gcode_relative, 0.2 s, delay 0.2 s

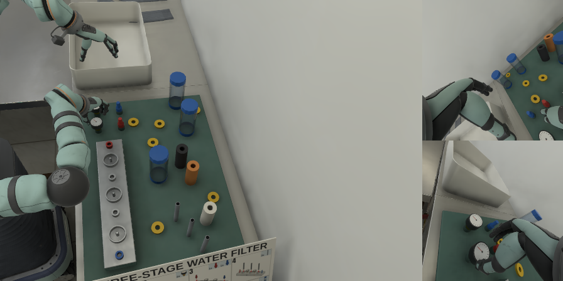R 489 56 87, 0 0 -100, 83 56 0, 50, tips 13 9 105, 18 71 106, 4 71 105. L 541 125 282, 0 0 -100, -100 0 0, 81, tips 13 10 103, 18 -89 104, 3 -90 105. Base. Camera 489 -687 985, 31 49 -81, 92 -36 14

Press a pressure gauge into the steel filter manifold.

T1 G91 G1 X0.8 Y-1.5 Z0.3 A0.0 B0.0 C0.0 S49.8
T2 G91 G1 X-0.7 Y-0.7 Z1.5
